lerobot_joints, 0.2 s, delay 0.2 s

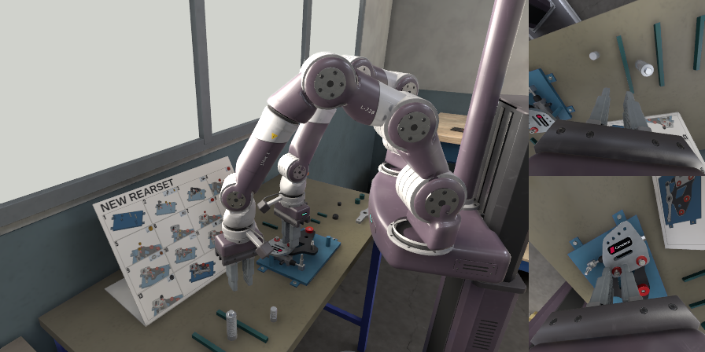R joints -39 26 34 92 0 27 166, 357 50 74, -1 0 -100, 79 -61 0, 19. L joints 13 27 24 99 0 29 -61, 432 277 101, 0 0 -100, 73 68 0, 27. Torso joints 730. Base. Camera 228 864 623, 23 -89 -39, -97 -25 0
{"right_j1.pos": -38.7, "right_j2.pos": 26.3, "right_j3.pos": 34.5, "right_j4.pos": 92.1, "right_j5.pos": 0.3, "right_j6.pos": 27.3, "right_j7.pos": 165.8, "right_grip.pos": 20, "left_j1.pos": 13.4, "left_j2.pos": 27.5, "left_j3.pos": 24.3, "left_j4.pos": 99.1, "left_j5.pos": 0.4, "left_j6.pos": 29.0, "left_j7.pos": -60.7, "left_grip.pos": 28, "t1.pos": 730.0, "forward.pos": 0.0, "left.pos": 0.0, "turn_left.pos": 0.0}

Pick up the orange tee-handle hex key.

{"right_j1.pos": -36.1, "right_j2.pos": 21.3, "right_j3.pos": 34.4, "right_j4.pos": 96.0, "right_j5.pos": -0.4, "right_j6.pos": 28.1, "right_j7.pos": 157.8, "right_grip.pos": 29, "left_j1.pos": 13.3, "left_j2.pos": 27.4, "left_j3.pos": 24.4, "left_j4.pos": 99.2, "left_j5.pos": 0.3, "left_j6.pos": 29.0, "left_j7.pos": -60.5, "left_grip.pos": 28, "t1.pos": 730.0, "forward.pos": 0.0, "left.pos": 0.0, "turn_left.pos": 0.0}
